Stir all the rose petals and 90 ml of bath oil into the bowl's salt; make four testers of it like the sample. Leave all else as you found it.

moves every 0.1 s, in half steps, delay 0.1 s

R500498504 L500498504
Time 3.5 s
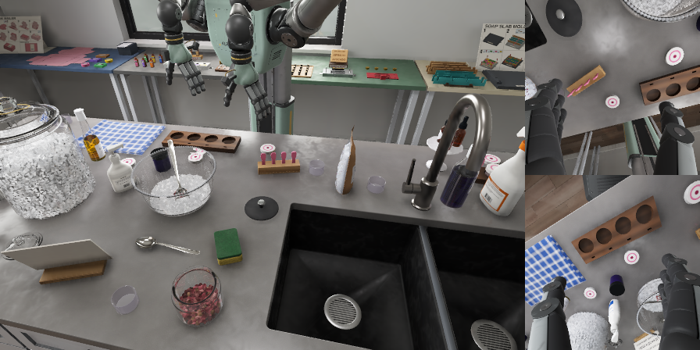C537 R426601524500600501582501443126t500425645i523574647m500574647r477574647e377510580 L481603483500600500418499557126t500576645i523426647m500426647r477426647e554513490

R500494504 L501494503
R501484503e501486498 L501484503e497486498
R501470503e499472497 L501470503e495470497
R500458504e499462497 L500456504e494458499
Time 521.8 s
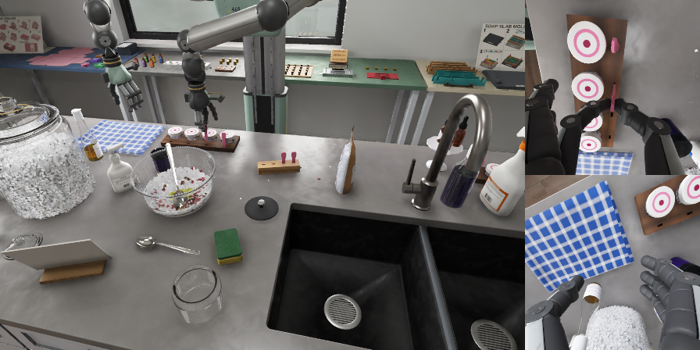C537 R366619530500600500588500452078t500450645i523546647m500546647r477547647e348525598 L439641518500600500483500401000t500510645i523422645m500493646r477413641e506543517

L502506501e495502504
L501502503
hold
hold
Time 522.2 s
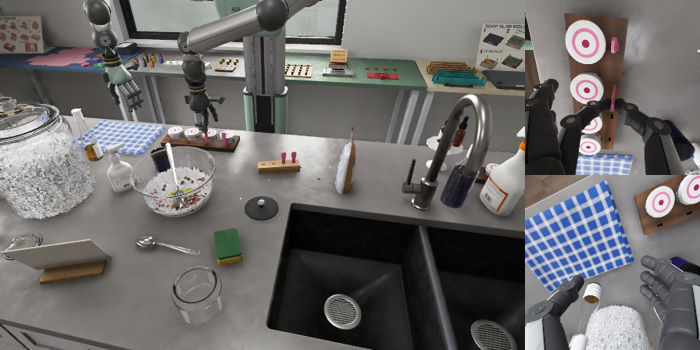C537 R366619530500600500588500452078t500451645i523546647m500546647r477547647e348525598 L439642518500600500483500401000t500510645i523422645m500493646r477413641e506543517

hold
L502500501
L502502501499500502500
L502504501
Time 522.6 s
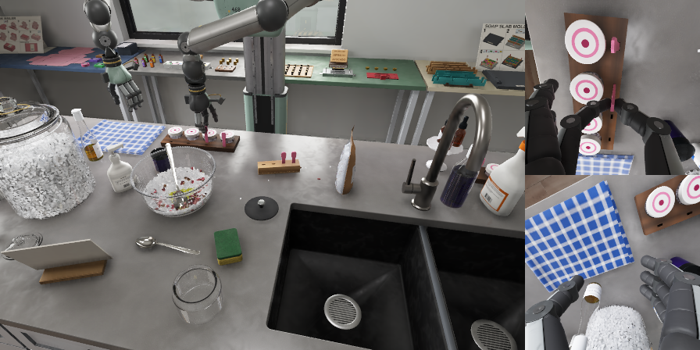C537 R366619530500600500588500452078t500451645i523546647m500546647r477547647e348525598 L438642518500600500483500401000t500510645i523422645m500493646r477413641e506543517

L502504501
L501506503
L501508503
L502510501
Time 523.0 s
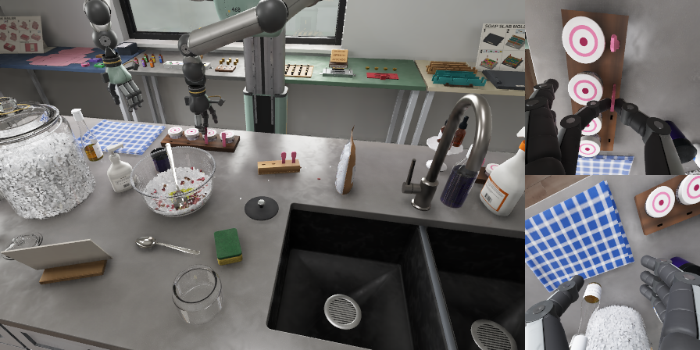C537 R366619530500600500588500452078t500451645i523546647m500546647r477547647e348525598 L438644518500600500483500401000t500510645i523422645m500493646r477413641e505544518

L503510502
L503508502
L503504502
hold
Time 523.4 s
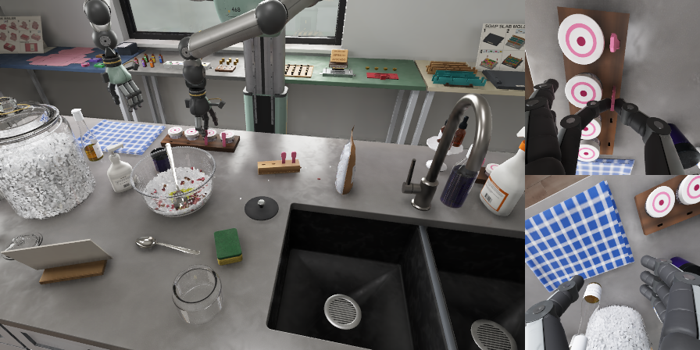C537 R366619530500600500588500452078t500450645i523546647m500546647r477547647e348525598 L438646518500600500483500401000t500510645i523422645m500493646r477413641e505545518

L501500503
hold
L503498502
Lt500494498i500501500m500508497
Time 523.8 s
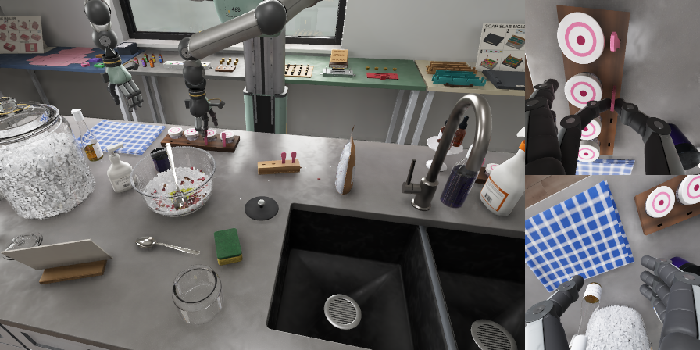C537 R366619530500600500588500452078t500450645i523546647m500546647r477547647e348525598 L438646518500600500483500401000t500510645i523422645m500493646r477413641e505546518

Lt500498499i500501500m500503499
Lt500501500i500499500m500499500
Li500499500
Lt500501500
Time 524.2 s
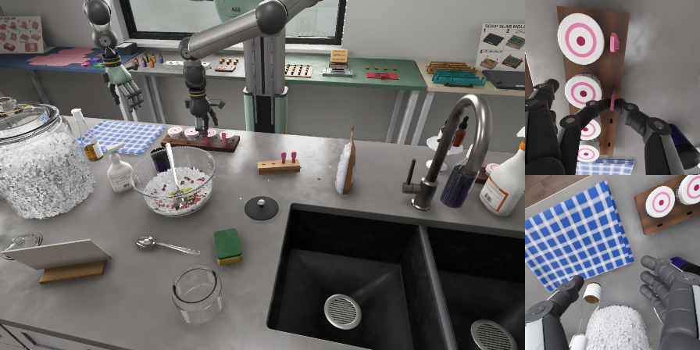C537 R366619530500600500588500452078t500450645i523546647m500546647r477547647e348525598 L438646518500600500483500401002t500511645i523421645m500491646r477413641e505546518

Lt500501500m500499500
Lt500503500m500497500
Lt500507500i500492496m500493500r500495497
Lt500510500i500486492m500490500r500492494
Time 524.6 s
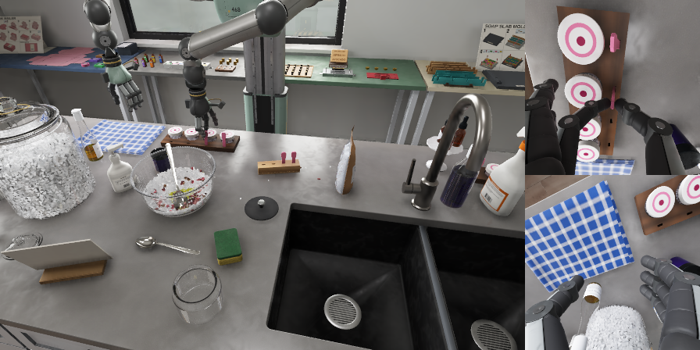C537 R366619530500600500588500452078t500450645i523546647m500546647r477547647e348525598 L438646518500600500483500401008t500514645i523420644m500488646r477412641e505546518

Lt500512500i500485491m500488500r500492494
Lt500513500i500487491m500488500r500492494
Li500489492m500490500r500492493
Li500492493r500493494
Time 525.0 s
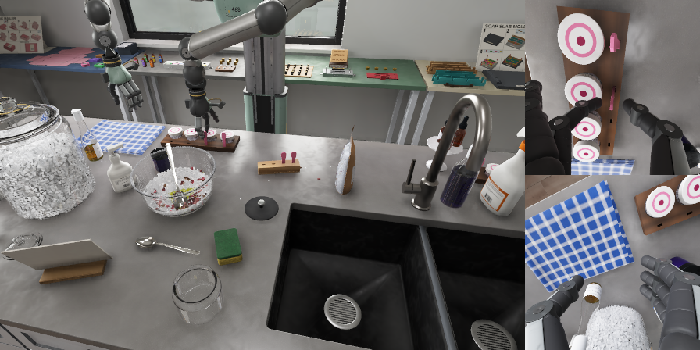C537 R366619530500600500588500452078t500451645i523546647m500546647r477547647e348525598 L438646518500600500483500401034t500527645i523403634m500475646r477401633e505546518

hold
Li500498498
Li500496496r500496496
L503496502i500496496
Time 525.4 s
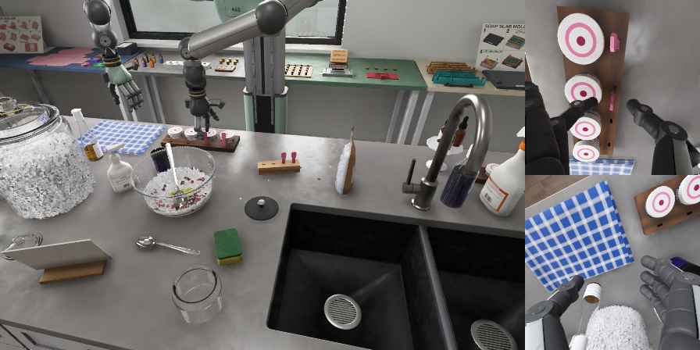C537 R366619530500600500588500452078t500450645i523546647m500546647r477547647e348525598 L438646518500600500483500401040t500529645i523401632m500472646r477400632e505546518

L503480502
L504460500i500496496r500497498
L517438494500498500500i500496496e512442488
L535424483500496500500r500497497e524412482
